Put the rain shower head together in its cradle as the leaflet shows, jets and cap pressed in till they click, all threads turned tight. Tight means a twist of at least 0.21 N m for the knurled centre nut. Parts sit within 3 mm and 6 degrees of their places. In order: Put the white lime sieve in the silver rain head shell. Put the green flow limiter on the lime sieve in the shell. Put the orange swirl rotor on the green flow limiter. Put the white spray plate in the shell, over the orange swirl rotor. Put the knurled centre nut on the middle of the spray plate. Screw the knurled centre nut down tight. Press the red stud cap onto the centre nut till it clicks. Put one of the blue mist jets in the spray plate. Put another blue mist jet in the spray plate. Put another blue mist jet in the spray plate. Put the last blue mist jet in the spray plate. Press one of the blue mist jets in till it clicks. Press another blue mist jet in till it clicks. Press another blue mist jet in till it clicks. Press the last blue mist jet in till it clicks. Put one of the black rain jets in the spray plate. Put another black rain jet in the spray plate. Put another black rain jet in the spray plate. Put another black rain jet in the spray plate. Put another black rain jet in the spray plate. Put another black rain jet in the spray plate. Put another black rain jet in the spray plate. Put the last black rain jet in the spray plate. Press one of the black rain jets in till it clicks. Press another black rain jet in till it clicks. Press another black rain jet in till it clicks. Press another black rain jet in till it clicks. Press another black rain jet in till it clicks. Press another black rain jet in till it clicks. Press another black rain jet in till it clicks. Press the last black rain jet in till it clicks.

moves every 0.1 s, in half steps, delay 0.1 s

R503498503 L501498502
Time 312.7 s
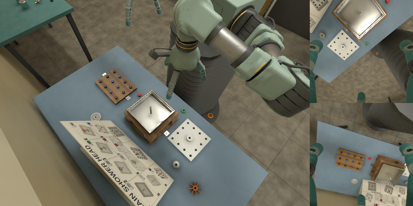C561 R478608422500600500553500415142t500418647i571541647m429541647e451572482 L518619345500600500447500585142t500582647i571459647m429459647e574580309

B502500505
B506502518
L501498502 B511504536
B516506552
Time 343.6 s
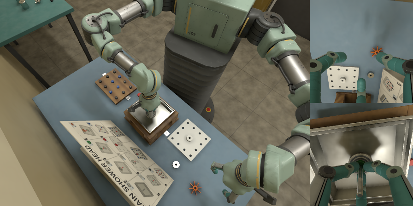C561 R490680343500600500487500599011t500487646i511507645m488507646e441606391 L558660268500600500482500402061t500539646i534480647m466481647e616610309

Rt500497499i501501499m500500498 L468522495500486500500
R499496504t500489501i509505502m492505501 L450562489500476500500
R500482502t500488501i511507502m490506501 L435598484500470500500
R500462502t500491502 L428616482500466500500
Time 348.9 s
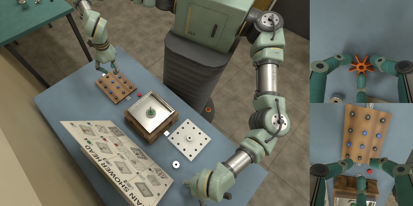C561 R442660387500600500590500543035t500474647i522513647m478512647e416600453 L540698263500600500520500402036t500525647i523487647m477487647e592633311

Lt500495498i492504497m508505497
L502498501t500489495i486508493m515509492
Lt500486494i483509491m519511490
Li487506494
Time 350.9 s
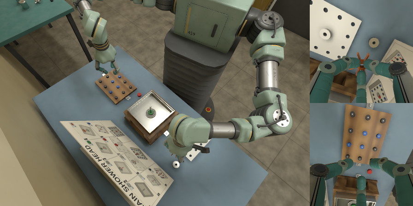C561 R442661387500600500590500543035t500474647i522513647m478512647e416600453 L517674299500600499520499402014t500513644i513497643m484491646e588625310

L420438635
L419438636
L420442633e398458530
L426450624
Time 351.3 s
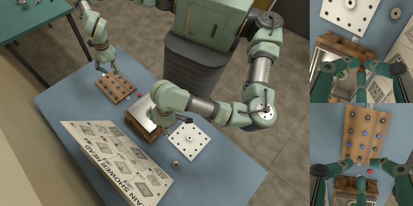C561 R442660387500600500590500543035t500474647i522513647m478512647e416600453 L505665319500600499520499402014t500513644i513497643m484491646e574619312

L437458609
L452472585
L469484561
L485496532
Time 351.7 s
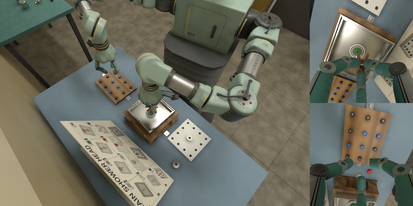C561 R442660388500600500590500543035t500474647i522513647m478512647e416601453 L492657340500600499520499402014t500513644i513497643m484491646e559613318

L495498513
L501498504
hold
hold
L505510505
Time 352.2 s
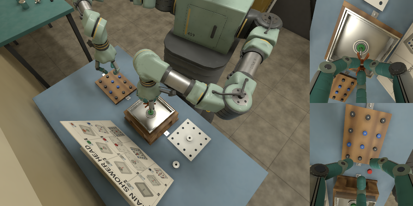C561 R442660387500600500590500543035t500474647i522513647m478512647e416601453 L491657342500600500520500402014t500513644i513497643m484491646e556613320

L508524506
L507532504
L507530503500504500500
L504522501500522500500
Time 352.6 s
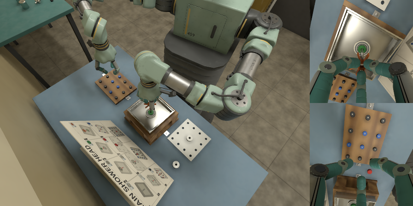C561 R442660388500600500590500543035t500474647i522513647m478512647e416601453 L491661343500600500520500402014t500513644i513497643m484491646e556615319

L504516499500546500500
L502510500500562500500
L504508499500566502500
L504504499500548502500
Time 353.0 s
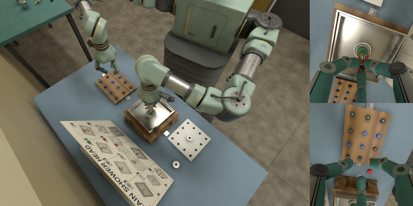C561 R442661387500600500590500543035t500474647i522513647m478512647e416601453 L491664343500600500505500400014t500513644i513497643m484491646e556616319

hold
L502498501500508500500
hold
hold
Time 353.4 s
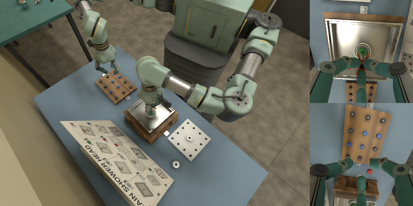C561 R442660387500600500590500543035t500474647i522513647m478512647e416601453 L491665343500600500479500402014t500513644i513497643m484491646e557615319

hold
L502520501
L504542501
L504560501
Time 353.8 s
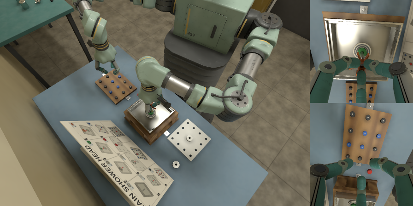C561 R442660387500600500590500543035t500474647i522513647m478512647e416601453 L491667343500600500479500402014t500513644i513497643m484491646e557615319

L502558501
L502548501
L502534501
L502518501
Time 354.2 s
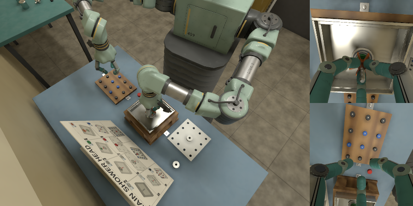C561 R442661387500600500590500543035t500474647i522513647m478512647e416601453 L491676343500600500479500402014t500513644i513497643m484491646e557622319

L502506501
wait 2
Li490502495m514508492
Lt500499499i495499498m509505495
Lt500508502i505493502m499499499
Lt500515503i512490504m491495501
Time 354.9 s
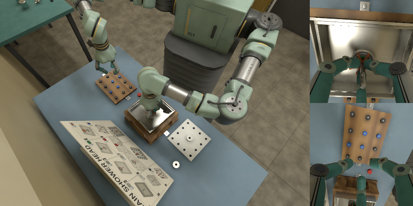C561 R442660387500600500590500543035t500474647i522513647m478512647e416601453 L491678343500600500479500402014t500514644i513497643m484491646e558624319

Lt500516503i514488504m490494501
Lt500513502i512489503m490493502
Lt500508501i508491502m496497501
Lt500505500
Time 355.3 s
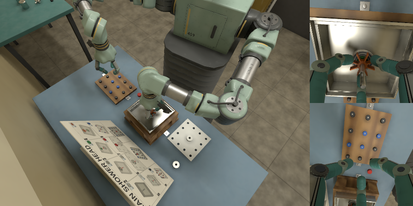C561 R442660388500600500590500543035t500474647i522513647m478512647e416601453 L491678343500600500479500402041t500529647i525487646m476486646e558624319

Lt500499500i499500500
Lt500497500i497503500m501501500
Lt500496500i497503499
hold
